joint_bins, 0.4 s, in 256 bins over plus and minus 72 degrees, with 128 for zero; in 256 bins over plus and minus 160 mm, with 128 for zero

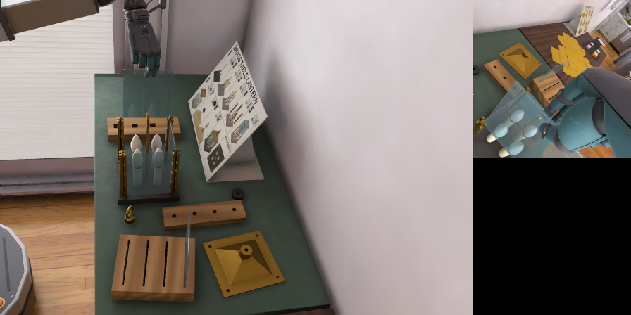R joints 2 103 198 -37 -96 76, 733 -136 1151, -1 -1 -100, 9 -100 1, 0, tips 15 41 123, 23 59 122, 6 53 124, -8 28 64, -17 31 57. Torso joints 697. Base. Camera 410 -1237 1906, 38 64 -67, 91 -39 15

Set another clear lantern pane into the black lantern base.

128 127 127 128 129 129 0 127 128 128 128 128 128 128 128 128 128 128 128 128 128 128 128 128 128 128
